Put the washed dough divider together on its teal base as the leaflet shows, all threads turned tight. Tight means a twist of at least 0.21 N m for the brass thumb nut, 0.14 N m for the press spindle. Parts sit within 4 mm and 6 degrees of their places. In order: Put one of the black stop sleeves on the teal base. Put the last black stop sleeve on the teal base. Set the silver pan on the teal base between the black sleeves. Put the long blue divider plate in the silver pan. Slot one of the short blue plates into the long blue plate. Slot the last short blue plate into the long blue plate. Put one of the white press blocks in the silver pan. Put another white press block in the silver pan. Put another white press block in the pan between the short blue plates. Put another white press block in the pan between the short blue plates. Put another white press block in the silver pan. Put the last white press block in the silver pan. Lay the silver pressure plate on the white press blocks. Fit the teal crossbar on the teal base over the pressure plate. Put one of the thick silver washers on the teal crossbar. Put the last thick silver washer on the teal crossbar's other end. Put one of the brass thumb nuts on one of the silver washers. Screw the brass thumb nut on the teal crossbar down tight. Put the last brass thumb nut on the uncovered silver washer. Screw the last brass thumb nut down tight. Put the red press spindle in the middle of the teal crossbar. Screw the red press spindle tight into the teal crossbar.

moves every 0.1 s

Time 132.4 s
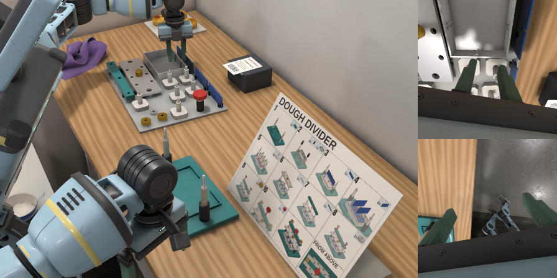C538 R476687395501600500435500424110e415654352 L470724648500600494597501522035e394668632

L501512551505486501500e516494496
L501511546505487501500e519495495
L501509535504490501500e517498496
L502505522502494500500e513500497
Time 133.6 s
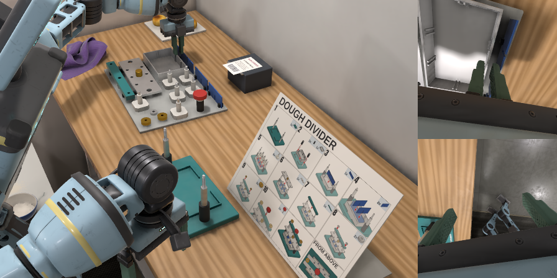C538 R476687395501600500435500424110e415654352 L470729667499600500592501540008e403665630

hold
hold
L500502500
L501505500
L501510500500501500500
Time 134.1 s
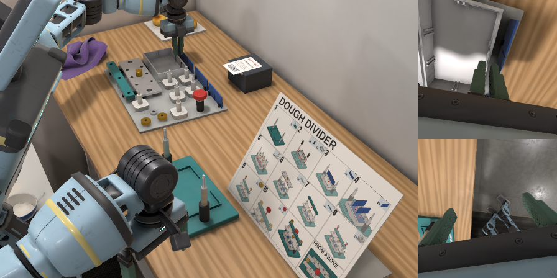C538 R476687395501600500435500424110e415654352 L470730667499600500592501540008e403666630

L500514500
L500517500
L500518500
L500515500
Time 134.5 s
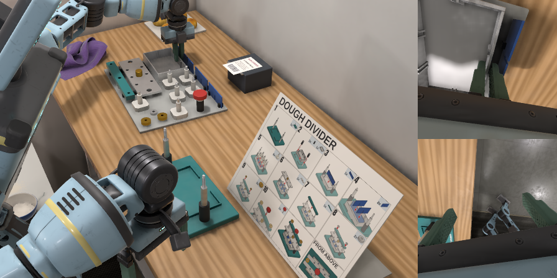C538 R476687395501600500435500424110e415654352 L470737667499600500592501540008e405668629

L500510500
L500505500
hold
hold
hold
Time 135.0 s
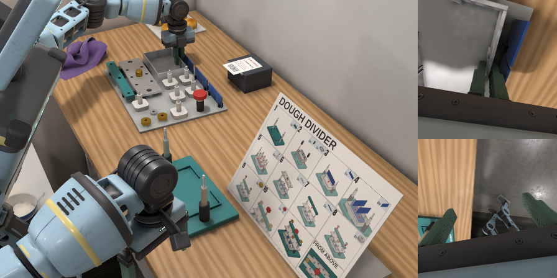C538 R476687395501600500435500424110e415654352 L470739667499600500592501540008e405668629

L500500500500500500492
hold
hold
hold
